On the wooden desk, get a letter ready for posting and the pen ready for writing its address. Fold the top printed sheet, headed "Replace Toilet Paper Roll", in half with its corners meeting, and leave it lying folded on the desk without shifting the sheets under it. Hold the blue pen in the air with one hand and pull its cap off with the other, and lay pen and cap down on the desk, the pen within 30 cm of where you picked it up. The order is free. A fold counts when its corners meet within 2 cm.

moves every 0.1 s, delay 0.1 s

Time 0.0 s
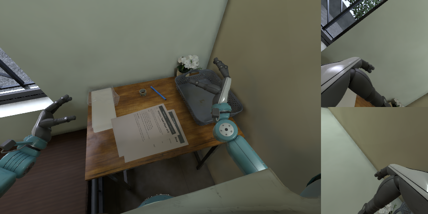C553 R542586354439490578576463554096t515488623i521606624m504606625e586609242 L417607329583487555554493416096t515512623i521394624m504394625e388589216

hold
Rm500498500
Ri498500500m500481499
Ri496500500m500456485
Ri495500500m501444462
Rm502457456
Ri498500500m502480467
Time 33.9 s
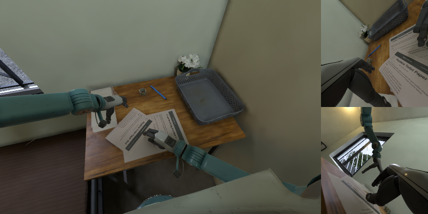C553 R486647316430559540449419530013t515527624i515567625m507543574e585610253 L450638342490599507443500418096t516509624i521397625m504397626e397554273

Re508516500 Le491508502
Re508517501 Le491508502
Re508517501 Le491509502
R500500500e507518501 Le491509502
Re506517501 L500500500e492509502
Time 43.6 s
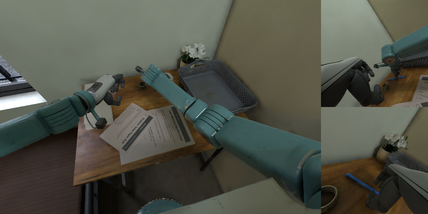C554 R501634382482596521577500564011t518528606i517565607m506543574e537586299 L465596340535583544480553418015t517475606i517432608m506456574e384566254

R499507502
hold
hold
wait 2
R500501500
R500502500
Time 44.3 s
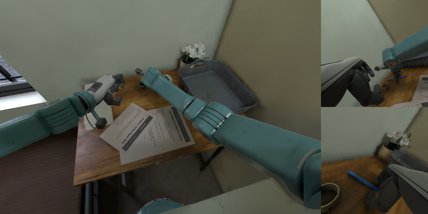C554 R501637383482596521576500564011t518528606i517565607m506543574e537584300 L465596340535583544480553418015t517475606i517432608m506456574e384566254

R500502500
R500501500t500505500i501495500
hold
hold
Ri500495500 L500500500
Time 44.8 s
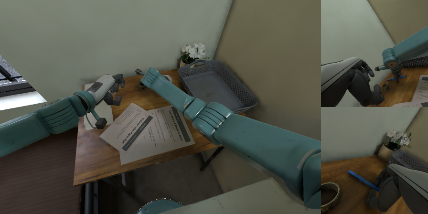C554 R501637383482596521576500564005t518532606i518561608m506543574e536584300 L465596340535582544480553418015t517475606i517432608m506456574e384566254

Rt500502500i500495500
hold
Rt500503500i501495500
Rt500503500i501495500
R500501500t500499500i500499500
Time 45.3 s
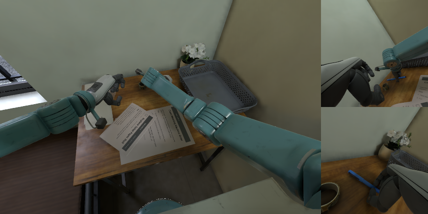C554 R501637383482596521577500564000t518535606i519556608m506543574e536584300 L465596340535582544480553418015t517475606i517432608m506456574e384566254

R500502500t500501499i500499499m500500499
Rt500502498i500498498m500500497
Rt500504498i500497498
Rm500500497
Rt500503499m500500497
hold
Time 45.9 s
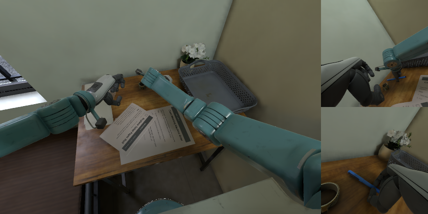C554 R501637383482596521577500564000t518535605i519555607m507543571e536584300 L465596340535583544480553418015t517475606i517432608m506456574e384566254

Rm500500497
hold
Rm500500497
hold
Rt500504499i501496499m500501498
R500498500t501509496i502491496
R500494500t502514493i503487492
R500490500t502514492i503486491m500500499e505498504
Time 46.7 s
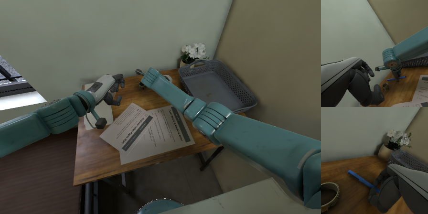C554 R501637383482596521577500564000t518536606i519554608m507544565e537584300 L465596340535583544480553418015t517475606i517432608m506456574e384566254

R500487500t501511495i501489494m500501498e507496506
R500482500t501507497i502493496
R499478498500499500500
R495474490500493500500i501493496m500500499
R491473479500486501500t501507497
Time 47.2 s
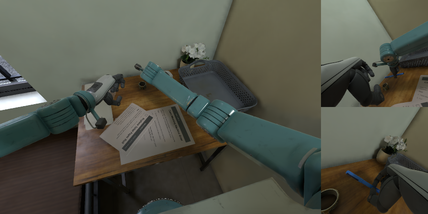C554 R501631383482596521576500564000t518536606i520554608m507545563e540583301 L465596340535583544480553418015t517475606i517432608m506456574e384566254

R488476467500482501500t501508496
R485479461500481501500t501509495i501491494
R484480458500481500500t502511494i502490493e520513490
R484481458500480500500t502512493i503488492
R485483458500480501500t502514492i503487491
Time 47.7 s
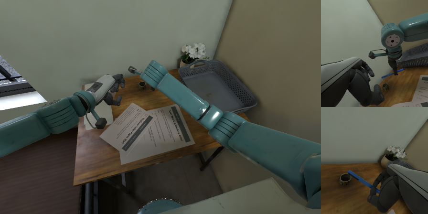C554 R494617366476596516554500584000t518536606i519554608m507545563e550591296 L465596340536582544479553418015t517475606i517432608m506456574e384566254

R485485459500481501500t502515492i503486491
R488488463499484501500
R489491468499486500500i503486490
R492494475500489500500
R494496481500492500500t502513493i503487491
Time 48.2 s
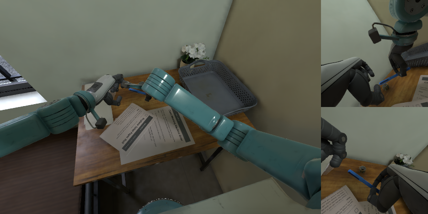C554 R487610346471595508526500597000t518536606i519554608m507545563e556595292 L465596340535582544479553418015t517475606i517432608m506456574e384566254

R497498489t501509496i502491494
R498499496499498500500t500506497i501493496e503499502
hold
hold
R500500500t501507497
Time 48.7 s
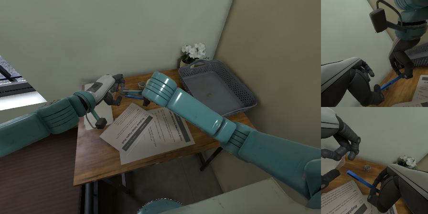C554 R485608341470595505518500598000t518536606i519554608m507545563e557596292 L465596340535583544480553418015t517475606i517432608m506456574e384566254

L502504501500500499500
L506510504499500497500
L509516506499501496500
L510517507500501496500
L508517507e510511504
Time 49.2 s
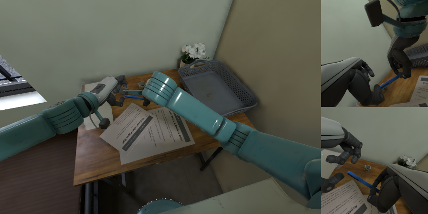C554 R485608341470595505518500598000t518536606i519554608m507545563e557596292 L467600341538582543481553417015t517475606i517432608m506456574e386569255

L508516507500500499500
L507513507
L505510505
L503506503
hold
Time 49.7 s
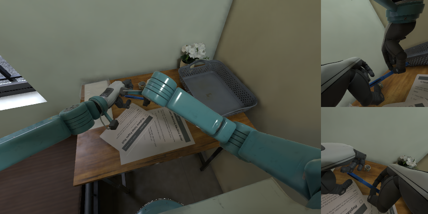C554 R485608341470595505518500598000t518536606i519554608m507545563e557596292 L471607344540581543482553417015t517475606i517432608m506456574e391574257

hold
hold
Lt500495500i500505500
hold
hold
Li501505500
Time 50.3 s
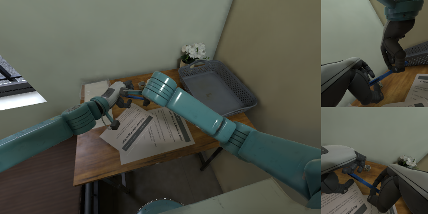C554 R485608341470595505518500598000t518536606i519554608m507545563e557596292 L471608345540581543482553417010t517471606i518435608m506456574e392575257

Li501505500
Lt501499500i501505500
Lt500497500i500505500
Lt500496500i500505500
Lt500496500i500505500
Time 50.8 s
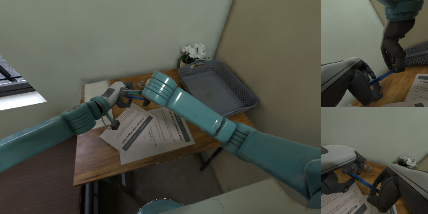C554 R485608341470595505518500598000t518536606i519554608m507545563e557596292 L471608345540581543482553417004t518468606i518442608m506456574e392575257

Lt500498500i501505500
Lt501496497i501505497m500500499
Lt501489493i502510492m500500497
Lt502484490i503514489
Li503513491m500500497
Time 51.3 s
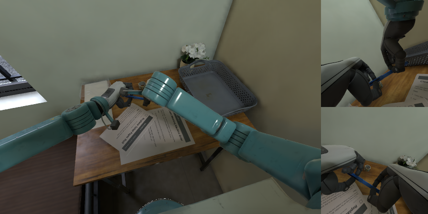C554 R485608341470595505518500598000t518536606i519554608m507545563e557596292 L471608345540581543482553417000t518465605i519446607m506456572e392575257

Lt502484492i503515491m500500497
Lm500500497
Lm500500497
L500500500t502484491m500500497
hold
Li503516489m500500497
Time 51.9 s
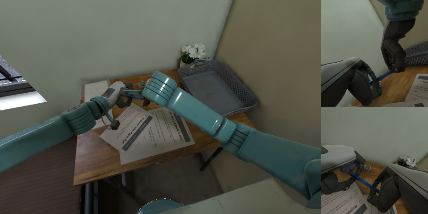C554 R485608341470595505518500598000t518536606i519554608m507545563e557596292 L471608345540581543482553417000t518465606i519445608m507456568e392575257

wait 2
R501500500i502492495 L499500501m500499498
R502500500 L497500501
R503500500 L495500501
R503500499t501508496i501491493 L494500501
R504500499t500510495i501489492 L493500502
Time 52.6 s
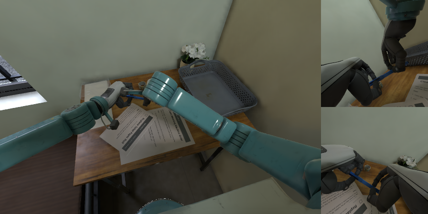C554 R486608341470595505518500598000t519536607i520554609m507545563e557596292 L470608345541581543482553417000t518465606i519446608m507455563e391574257

R505501499t500512494i501488491 L492500502
R507501500t500514492i502487490 L490500503
R507501499t500516491i503486490 L489500503
R506501500t500518489i503484488 L490499502
hold
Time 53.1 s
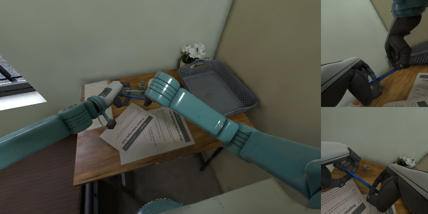C554 R487608340470595505518500598000t520535607i519554608m507545563e559596291 L468608345541581543481553417000t519465606i519446608m507455563e390573256

R504501500
Ri503485489
R503501500
Rt500509495i502492495
R502501501t501500500i501500500
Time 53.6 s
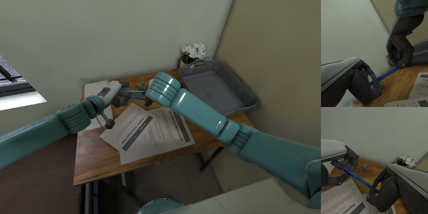C554 R487608340470595505518500598000t520535607i519553608m507545563e559596291 L467607345541581543481553418000t519465606i519446608m507455563e390573256

R499501501t500499500i500501500
R494501501t499498500i497501499 L498500501
R490502502t499497500i498502499
R488504502t499497500i499503500
R490503502t499493500i498509500m500499504
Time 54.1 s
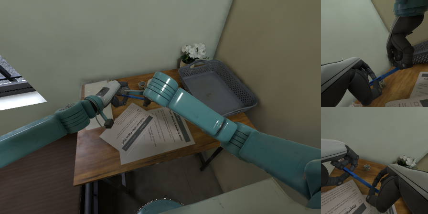C554 R486609341470595505518500598002t520533607i520555608m507545563e557596291 L466607346540581543482553417000t519465606i519446608m507455563e389573256

R495501501t498494499i498507500m500498507
R498500501t498497499m500499508
Rt498502500m500499507
R500500500t499503500m500500505
Ri500498500m500500504
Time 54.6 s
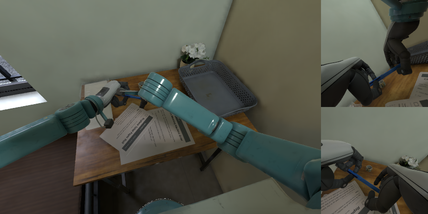C554 R483610341470595505518500598011t518527606i518563608m507543570e555596292 L466607346540581543482553417000t519465606i519446608m507455563e389573256

R501499498t500502499i500498499
R501497497t500507497i501493497m500500499
Rt501514493i502488493m500500497
Rt502520489i504483489
Rt502521488i503485491m500500497
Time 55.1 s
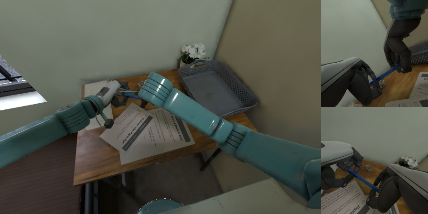C554 R483609341470595505518500598003t518532606i519557605m507544573e555596292 L466607346540581543482553417000t519465606i519446608m507455563e390573256

Rt503522487i502489495m500500497
Rt503522487i502489496
Rt503522486i502489495m500500497
Rt503518489i503486491m500500497 Lt500485491i503516488
Rt503519489i503485491m500500497
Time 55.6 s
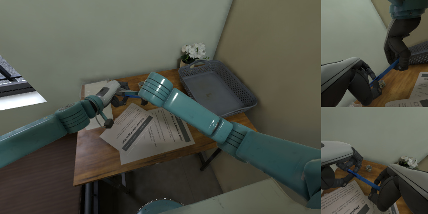C554 R483609341470595505518500598000t518541603i520550604m507545569e555596292 L466607346540581543482553417000t519464606i519446608m507455563e389573256

Rt503519488i503484490m500500497
Rt503519487i504483489m500500497
Rt504520486i504482488m500500497
Rt503519486i503484488
Rt502509493i502494494m500500502
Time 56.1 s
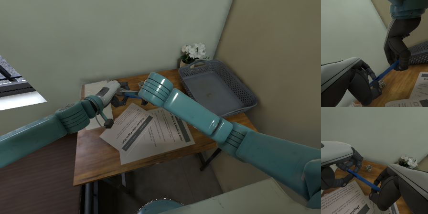C554 R483609341470595505518500598000t518542605i520550606m507546564e555596292 L466607346540581543482553417000t518464606i519446608m507455563e389573256

Rt500494500i499510500m500499504
Rt500484502i498519502m500499506
Rt500484502i498518503
Rt499487503
Rt499495500m499499505
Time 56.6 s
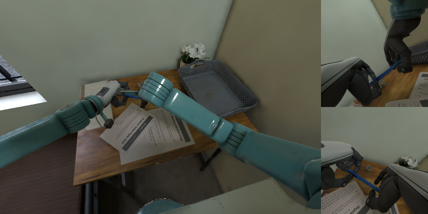C554 R483609341470595505518500598013t517528606i518567607m507544570e555596292 L466607346540581543482553417000t518464606i519446608m507455563e389573256

hold
Rt500500499i499500500 L500499500501499501500
R500499499i500499500m500500501 L500497498504498506500
R500498498i500499500 L500495497507497510500
R500497498t500501500 L500493496508496512500
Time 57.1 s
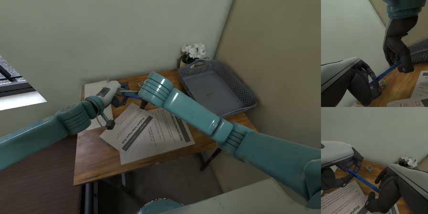C554 R483608340470595505518500598016t517525606i517569608m506543574e555596291 L466607345535581547480555419000t518464606i519446608m507455563e390573255

R500497498i500499500 L500493496508495512500
R500497498 L501493497508495512500
R500497498t500503500i500496500 L501493497509495512500
R500497499t500503499i500497499 L501493496509495513500
R500498499t500499500i500499500 L500494497507496511500
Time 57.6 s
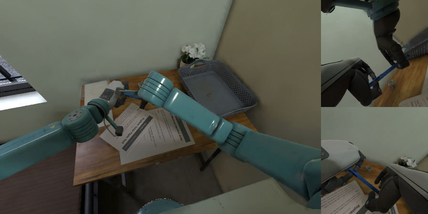C554 R483607339470595505518500598013t517527606i517567608m506543574e555596292 L465603344513578561474562426000t518464606i519446608m507455563e392577255

R500499499t500501499i500498499 L500496498504498506500
Rt501509497i502490496m500500498
Rt501502500i500499500m500501500 L500501500
Rt501505499i501496499m500500499
Rt500497502i499504502m500500501
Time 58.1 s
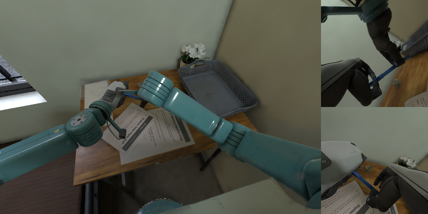C554 R483607339470595505518500598005t518532605i518561606m506544573e554596292 L465602344505576565471564428000t518464606i519446608m507455563e393578255

hold
Rt500499502i500501502m500500501 Lt501485492
R499502499t500502500i500497500
R499503498t500500501i500500501
Rt500505500i500495500
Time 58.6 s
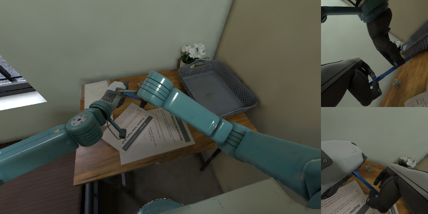C554 R483607339470595505518500598006t518532606i518562608m506543574e554596292 L465602344506576565471564428000t518464606i519446608m507455563e393578255

hold
Ri501495500
Ri501495500
Rt500501500i501495500
Rt500501500i500495500
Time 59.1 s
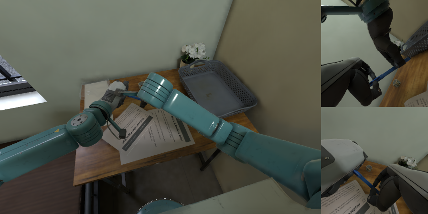C554 R483607339470595505518500598000t518536607i519557608m506543574e554596291 L465602344506576565471564428000t518464606i519446608m507455563e393578255

Rt501503497i501495497
Rt502513491i503487490m500500497
Rt503522484i505480483
Rt503523483i505480483m500500497
Rt503525483i505478483m500500497
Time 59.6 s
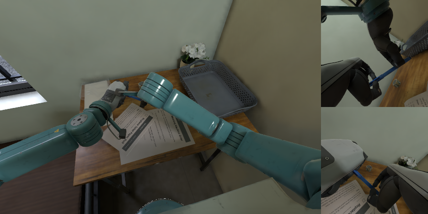C554 R483607339470595505518500598000t518535606i519555608m506544572e554596291 L465602344506576565471564428000t517464606i519446608m507455563e393578255

Rm500500497
Rm500500497
Rt503525482i505478482m500500497
hold
Rm500500497
hold
Rm500500497
Lt502484492i503517487
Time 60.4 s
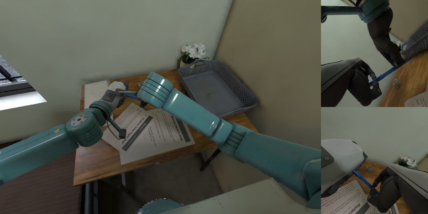C554 R483607339470595505518501598000t518536607i519555609m506544565e554596291 L465602344506576565471564428000t517465606i519446608m507455563e393578255

Lt503479487i505521482
Rt503524482m500501499
Lt503478486i505521481
hold
L499499500
R501501500 L498499501
R502501499 L496499501
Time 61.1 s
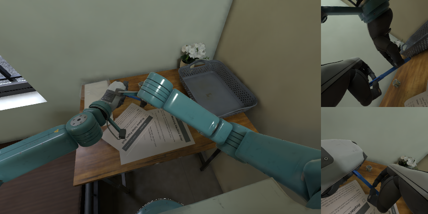C554 R483607339470595505518500598000t518536607i519555609m506545563e554596291 L465602344506576565471564429000t517464606i519446608m507455563e393578255

R504502499 L495499502
R505502499 L493498502
R506503500 L492497503e495494501
R506503500 L492497503
Rt501522485 L496499501
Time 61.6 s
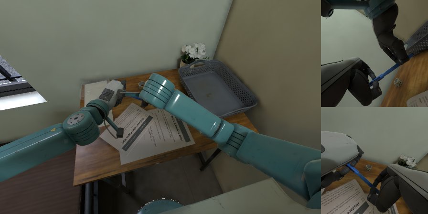C554 R484608338470595505518500598000t519537606i519555609m506545563e555596291 L463601344505576565471564428000t518464606i519446608m507455563e392577255

R502501499 L497499500
hold
hold
hold
R502501500t502520487i505479483 L497499500t503480488i505520483
